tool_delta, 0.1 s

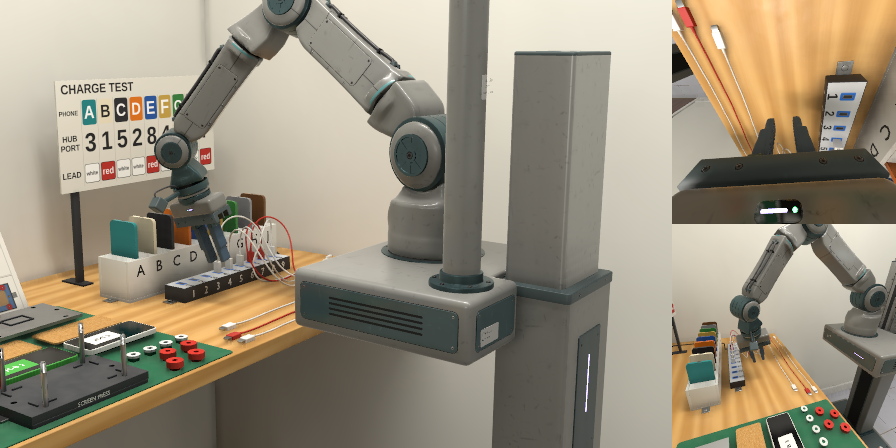R -231 403 1681, 31 95 8, -79 21 58, 25. Base. Camera 503, 0 20 98, 100 0 0

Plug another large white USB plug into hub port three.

R539458499499529497500
